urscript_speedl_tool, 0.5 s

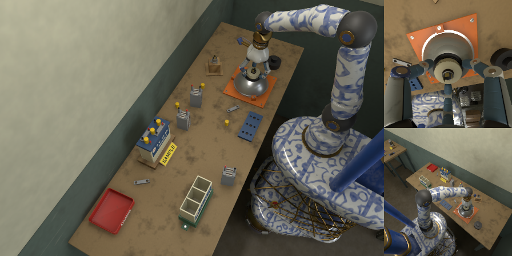R 247 947 874, -1 100 1, 95 0 32, 64, tips 0 -40 147, 34 20 147, -34 20 147. Base. Camera 1043, -1 85 53, 100 2 0

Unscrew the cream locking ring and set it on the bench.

speedl(in_tool([-0.001, 0.000, -0.001, 0.00, -0.01, 1.55]), a=5)
rq_move(155)
set_thumb([0.000, 0.015, 0.002])
set_index([-0.011, -0.005, 0.000])
set_middle([0.010, -0.007, 0.000])
set_base([0.000, 0.000, 0.000])
